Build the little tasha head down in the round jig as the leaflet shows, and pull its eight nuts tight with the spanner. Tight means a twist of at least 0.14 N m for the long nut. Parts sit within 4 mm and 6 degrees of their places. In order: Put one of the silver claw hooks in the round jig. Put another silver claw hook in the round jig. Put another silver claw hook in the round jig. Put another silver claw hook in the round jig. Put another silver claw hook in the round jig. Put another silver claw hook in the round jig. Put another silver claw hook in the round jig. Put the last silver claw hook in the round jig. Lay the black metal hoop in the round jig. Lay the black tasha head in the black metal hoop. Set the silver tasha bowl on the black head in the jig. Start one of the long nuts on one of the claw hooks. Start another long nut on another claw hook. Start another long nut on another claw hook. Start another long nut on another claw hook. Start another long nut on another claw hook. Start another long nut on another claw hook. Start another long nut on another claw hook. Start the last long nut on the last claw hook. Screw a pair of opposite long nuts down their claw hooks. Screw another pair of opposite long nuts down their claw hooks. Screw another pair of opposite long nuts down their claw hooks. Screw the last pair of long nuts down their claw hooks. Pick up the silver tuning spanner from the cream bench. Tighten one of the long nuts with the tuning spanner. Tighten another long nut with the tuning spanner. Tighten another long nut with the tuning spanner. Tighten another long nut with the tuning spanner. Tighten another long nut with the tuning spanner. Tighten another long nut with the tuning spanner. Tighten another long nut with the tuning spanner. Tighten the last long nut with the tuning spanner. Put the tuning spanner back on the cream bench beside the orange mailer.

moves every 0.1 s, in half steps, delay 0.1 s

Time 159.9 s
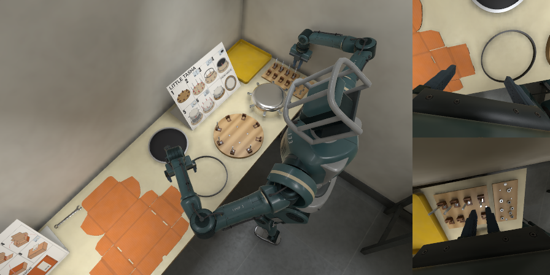C561 R608818536500600500578501438020e659738485 L451805367500600500592500538110e479743298

R502506501
hold
hold
R500516500
R499530502499498502500
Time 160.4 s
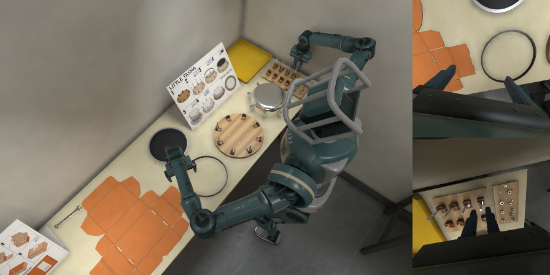C561 R608820537500600501577501437020e658739486 L450805367500600500592500538110e479743298

R499532502
R501528503
R502516501
R500506500500500500480
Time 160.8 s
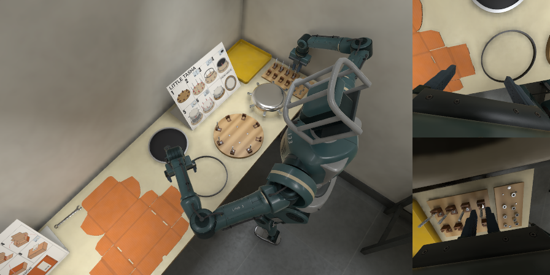C561 R608827537499600500578501437020e656740487 L450805367500600500592500538110e479743298

hold
hold
hold
hold
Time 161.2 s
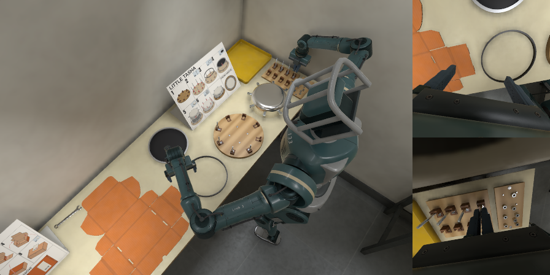C561 R608827537499600500578501437005e656740487 L450805367500600500592500538110e479743298

hold
R500478500
R500454500
R500434500
R498420499500498500500
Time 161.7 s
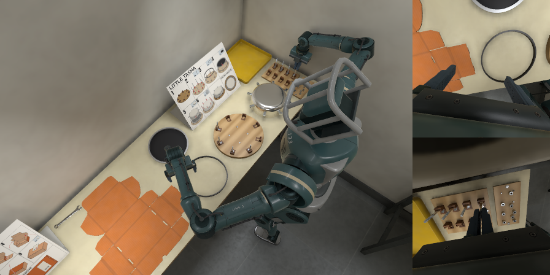C561 R608820537499600500578501437005e657739486 L450805367500600500592500538110e479743298

R496412492500490500500
R491412485500480500500
R482440466500456500500
R473476451500434500500
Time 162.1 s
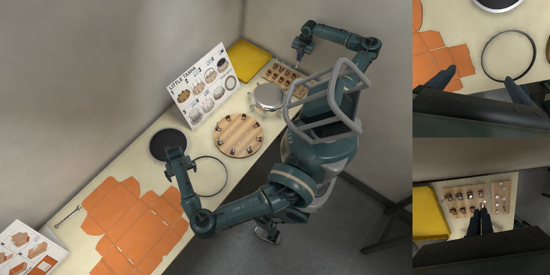C561 R607802535499600501585502447005e662736483 L451805367500600500592500538110e479743298

R469494446498426499500
R468500443498424499500
R467504442500424500500e504506498
R468502443500424500500
